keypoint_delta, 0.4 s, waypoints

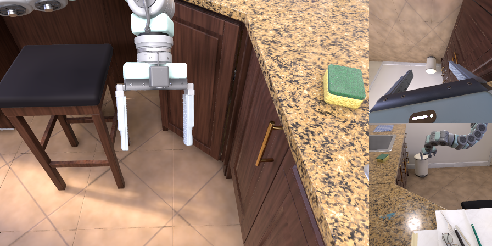R -52 405 324, 2 75 -66, 96 17 23, 110. Base. Camera 1288, 0 74 67, 100 0 0

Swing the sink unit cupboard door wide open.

R500500500499500500499500500 B531566500
